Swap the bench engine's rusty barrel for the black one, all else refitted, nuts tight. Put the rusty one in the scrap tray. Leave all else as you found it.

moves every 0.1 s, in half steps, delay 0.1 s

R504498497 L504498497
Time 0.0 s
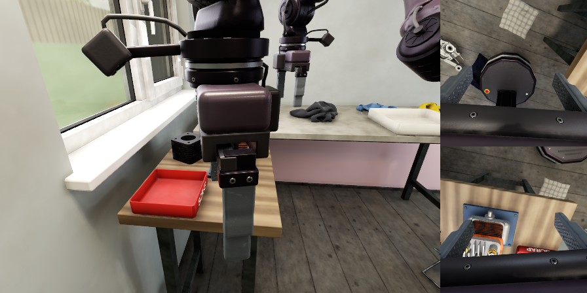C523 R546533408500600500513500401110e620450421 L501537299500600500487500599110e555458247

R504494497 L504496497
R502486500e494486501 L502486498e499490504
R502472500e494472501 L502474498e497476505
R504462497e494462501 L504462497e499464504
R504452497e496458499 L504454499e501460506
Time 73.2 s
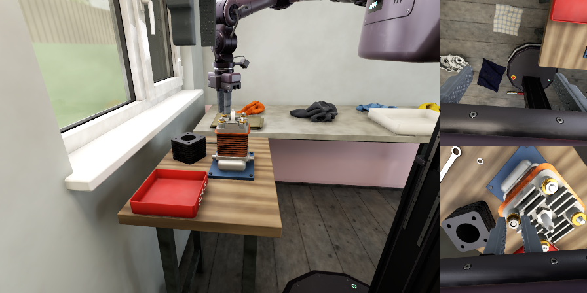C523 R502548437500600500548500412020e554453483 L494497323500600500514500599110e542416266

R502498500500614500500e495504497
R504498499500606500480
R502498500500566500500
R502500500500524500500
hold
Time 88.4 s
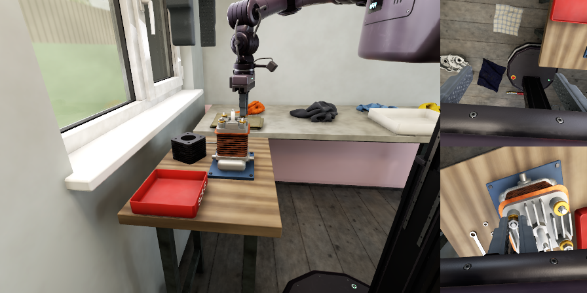C523 R518549435500600500466500406012e563458489 L494497323500600500514500599110e542416267

R502498500500452500500
R502498500500408500500e493488497
R502498500500390502500
R502498500500386502500
R502498500500386500500e493490495
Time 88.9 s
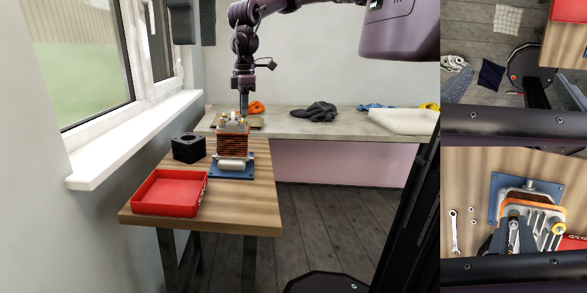C523 R518549435500600500533500406012e563456489 L494497323500600500514500599110e541416267

R502498500500386500500
R502498500500386500500
R502498500500386500500e493488495
R502498500500386500500
R502498500500384500500
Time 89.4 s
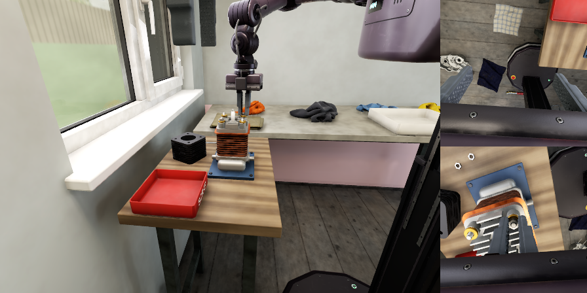C523 R518549435500600500599500486012e562453488 L494497323500600500514500599110e542416267

R502498500500384500500e493488495
R502498500500386500500
R502498500500386500500
R502498500500386500500e495486497
R504498499500386500500
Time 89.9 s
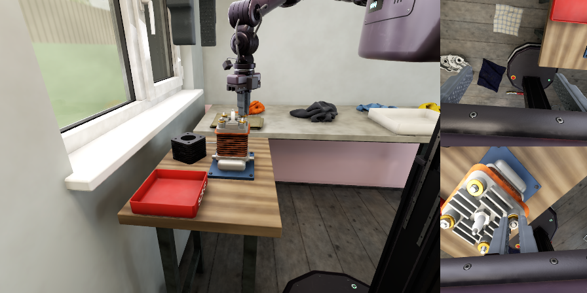C523 R518549435500600500558500582012e561450487 L494497323500600500514500599110e542416267

R504498499500386500500
R504498499500386500500e493486493
R502498500500386500500
R502498500500386500500
R502498500500386500500
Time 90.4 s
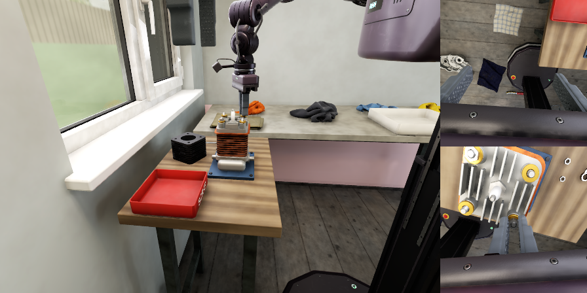C523 R518549435500600500454500589012e560447486 L494497323500600500514500599110e542416267

R502498502500386500500e498500498
R502498502500386500500
R502498502500386500500
R502498502500394500500
R502498502500434500500
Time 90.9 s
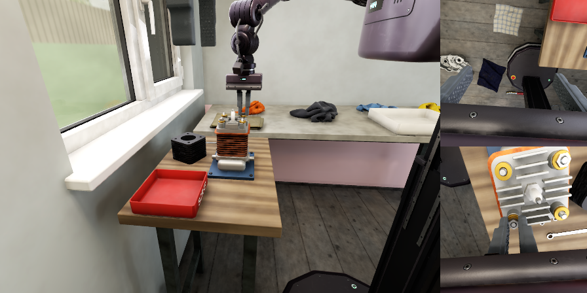C523 R518549435500600500400500492012e560445486 L494497323500600500514500599110e542416267

R502498502500476500500
hold
hold
R502498502500502500510
R502498502500502500508
hold
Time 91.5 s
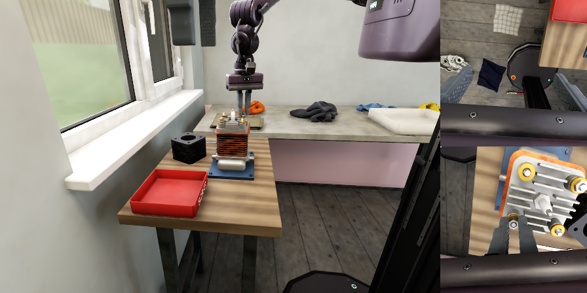C523 R518549435500600500402500482012e560445486 L494497323500600500514500599110e542416267

hold
R502498500500508500500
R502498498500548500500
R504498497500592500500
R504500499500612500500
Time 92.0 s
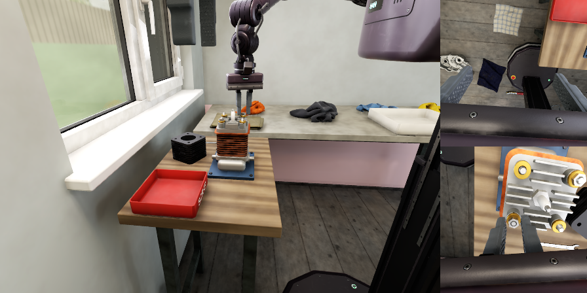C523 R518549436500600500400500507020e561447486 L494497323500600500514500599110e542416267

R502500500500614500500
R502498500500614502500
R502498500500614502500e498508498
R502500500500614500500
R502498498500614500500
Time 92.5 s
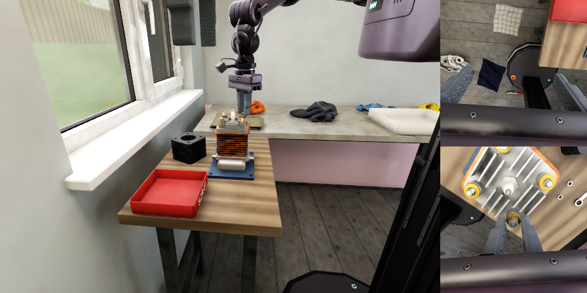C523 R518549436500600500460500592020e562450487 L494497323500600500514500599110e542416267

R502498500500614500500
R502498500500614500500e498508500
R502500500500614500500
R502500500500614500500
R504500499500614500500e498508498
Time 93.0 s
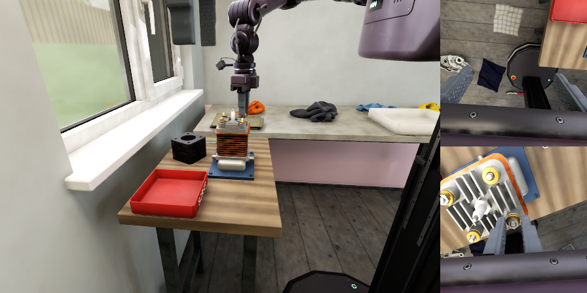C523 R518549436500600500563500578020e562454488 L494497323500600500514500599110e541416267

R502498500500614500500
R502498500500614500500
R502498500500614500500
R502498500500614500500e498506498
R502498500502614500500e491488495
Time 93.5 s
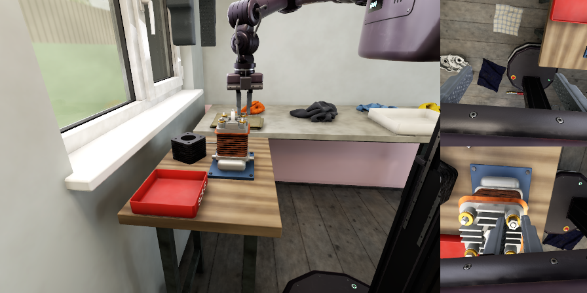C523 R518549436500600500595500470020e563456489 L494497323500600500514500599110e542416267

R504500497500616500500
R502498498500616500500e495500497
R502500500500614500500
R502498500500614500500
R504498499500614500500
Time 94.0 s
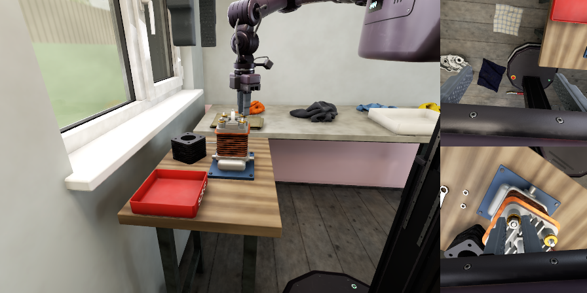C523 R518549435500600500517500401020e563457489 L494497323500600500514500599110e542416267

R502498500500606500480e498504498
R502500500500566500500
R502500500500522500500
R502498500
hold
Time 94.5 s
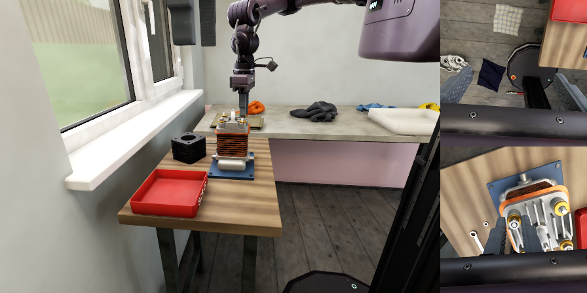C523 R518549435500600500467500406015e563457489 L494497323500600500514500599110e542416267

hold
R502498502500492502500
R502498502500452502500
R502498502500410500500
R502498500502390500500e489488494
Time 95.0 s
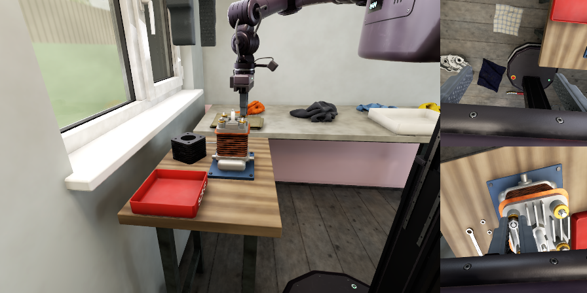C523 R518549435500600500502500400012e563457489 L494497323500600500514500599110e542416267

R502498500502386500500
R502498500500386500500
R502498500500384500500e495492497
R502498500500384500500
R502498500500386500500e493486495
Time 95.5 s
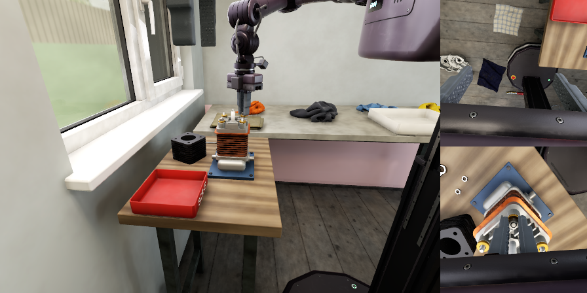C523 R518549435500600500584500446012e563455488 L494497323500600500514500599110e542416267

R502498500500386500500
R502498500500386500500
R502498500500386500500
R504498499500384500500e493486495
R504498499500386500500
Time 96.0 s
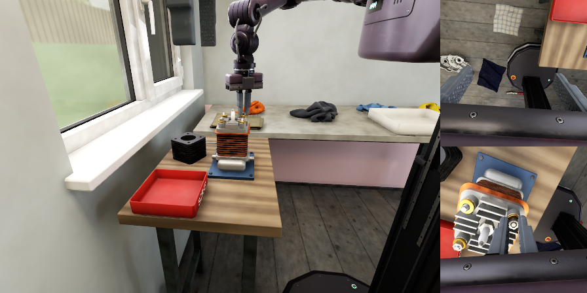C523 R518549435500600500587500550012e562451488 L494497323500600500514500599110e542416267

R504498499500386500500
R504498499500386500500e493486493
R504498499500386500500
R504498499500386500500
R504498499500386500500
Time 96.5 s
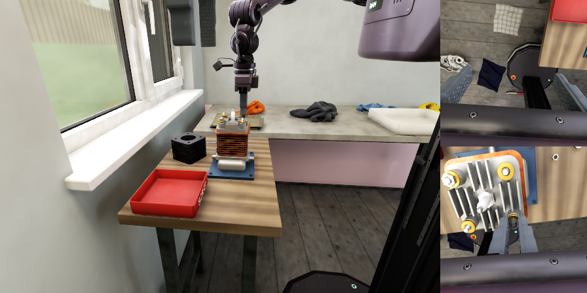C523 R518549435500600500485500599012e561448487 L494497323500600500514500599110e542416267

R504498501500386500500e492484491
R504498501500384500500
R504498501500386500500
R504498501500386500500e500504502
R502498502500386500500
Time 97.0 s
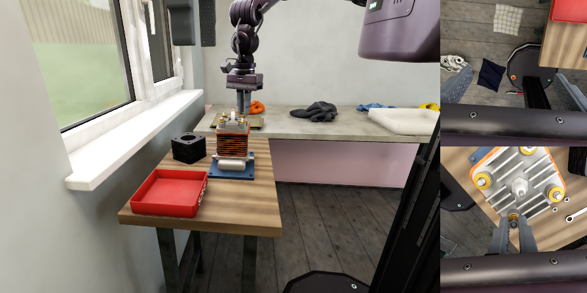C523 R518549435500600500410500543012e561446486 L494497323500600500514500599110e542416266

R502498502500394500510
R502498502500434500508
hold
R502498500500498500500
R502498500500508500500
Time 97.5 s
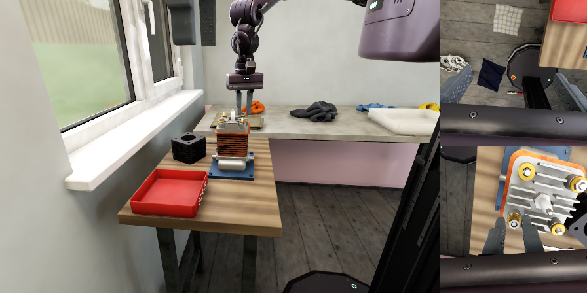C523 R518549436500600500402500482020e561445486 L494497323500600500514500599110e542416267

R502498500500548500500
R502498500500592500500
R502500500500610500500e496510499
R502500500500614500500
R502498500500614500500
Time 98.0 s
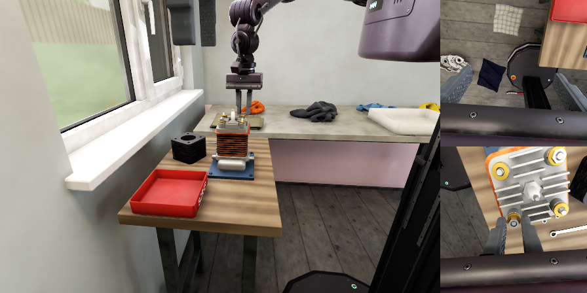C523 R518549436500600500418500558020e561448487 L494497323500600500514500599110e541416267

R502498500500614502500
R502498500500614502500e498508498
R504498499500614500500
R502498498500614500500
R502500498500616500500
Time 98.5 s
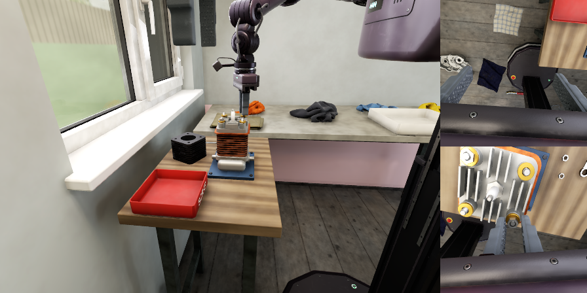C523 R518548436500600500502500600020e562451488 L494497323500600500514500599110e542416267

R502500500500614500500e498508500
R502498500500614500500
R502498500500614500500
R502500500500614500500e495508497
R502500500500614500500
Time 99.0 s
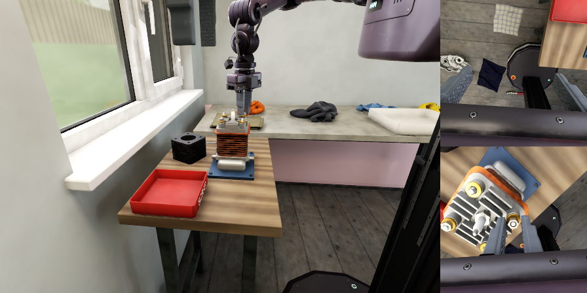C523 R518549436500600500594500534020e563454488 L494497323500600500514500599110e542416267

R502498500500616500500
R502498500500616500500
R502498500500614500500e495502497
R504498499500614500500e493486495
R502498498500614500500
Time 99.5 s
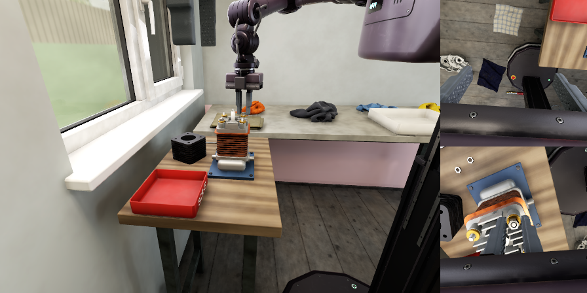C523 R518548436500600500573500432020e563455489 L494497323500600500514500599110e541416267

R502500498500614500500
R502500500500614500500e498508498
R502498502500614500500
R504498499500606500480
R504498499500566500500
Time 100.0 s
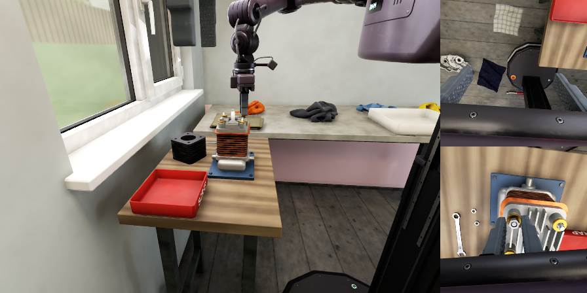C523 R518548436500600500485500401020e563457489 L494497323500600500514500599110e542417267

R502500500500524500500
hold
hold
hold
hold
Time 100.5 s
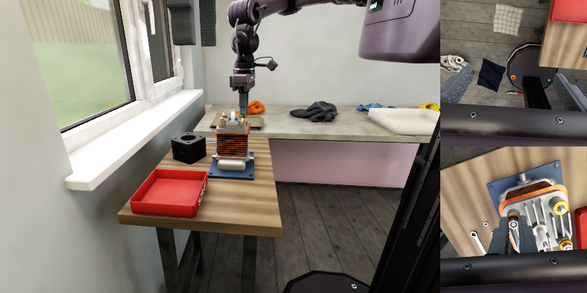C523 R518549435500600500466500406012e563457489 L494497323500600500514500599110e542417267

hold
R502498502500450500500e493490495
R502498502500402500500
R502498500500388500500
R502498500500386500500e496488499
R502498500500384500500
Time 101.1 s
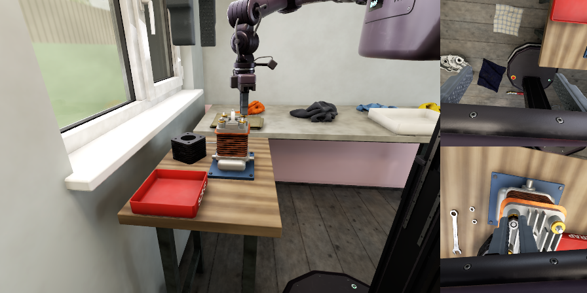C523 R518549435500600500544500410012e563455488 L494497323500600500514500599110e541416266

R502498500500386500500
R502498500500386500500e495488497
R502498500500386500500
R502498500500384500500
R502498500500384500500e493488495
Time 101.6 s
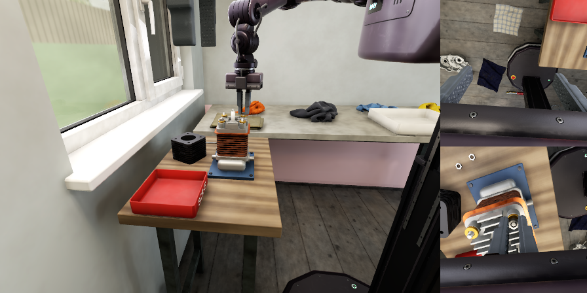C523 R518548436500600500600500497012e562453488 L494497323500600500514500599110e542417267

R502498500500386500500
R504498499500386500500
R504498499500386500500e493488493
R504498499500386500500
R504498499500386500500
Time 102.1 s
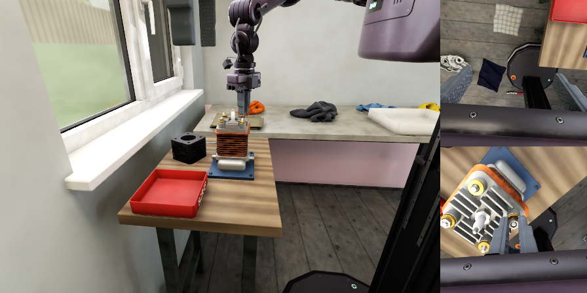C523 R518548435500600500558500582012e561449487 L494497323500600500514500599110e542416267

R504498499500386500500e493486493
R504498499500386500500
R504498499500386500500
R504498501500384500500e492486491
R504498501500386500500
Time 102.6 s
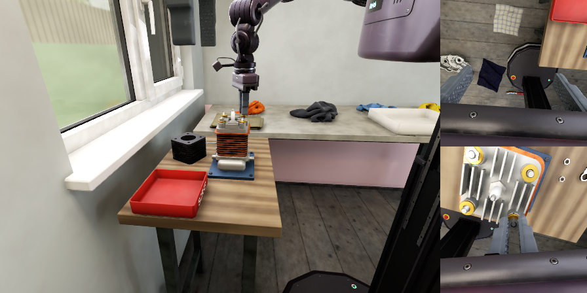C523 R518548435500600500445500583012e561446486 L494497323500600500514500599110e542416266

R504498501500386500500e498502498
R504498501502386500500
R504498501500386500500
R502498502500394500510e498506500
R502498502502434500508
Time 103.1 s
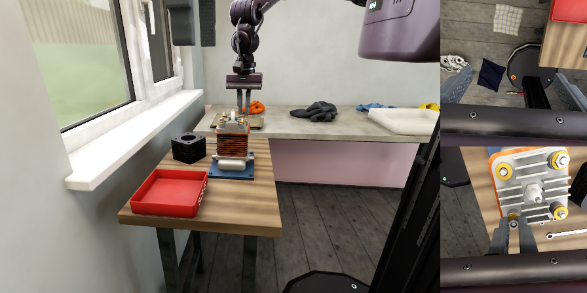C523 R518548435500600500400500492012e561446486 L494497323500600500514500599110e542416266

hold
R502498500500496500500
R502498500500508500500
R502498500500550500500
R502500500500592500500
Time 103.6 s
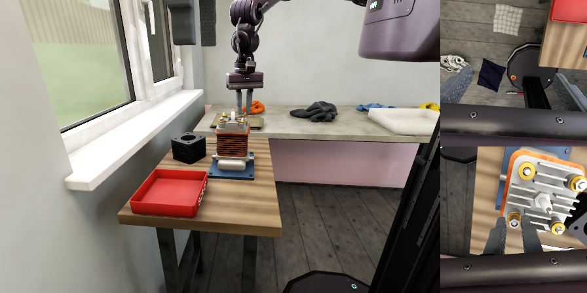C523 R518548436500600500401500489020e561447486 L494497323500600500514500599110e542416267

R502500500500610500500
R502498500500614502500
R502498500500614502500
R502500498500614500500e496508499
R502500500500614500500
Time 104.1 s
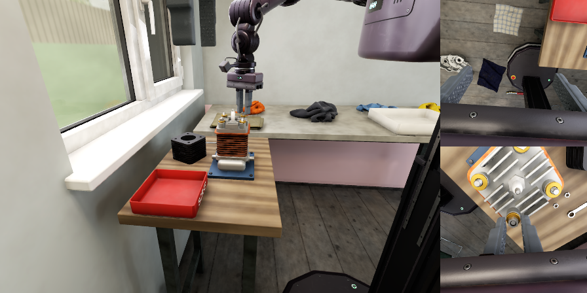C523 R518548436500600500441500581020e562451488 L494497323500600500514500599110e542416267

R502498500500614500500
R504498499500614500500
R502498500500614500500e498506500
R502500500500614500500
R502498498500614502500
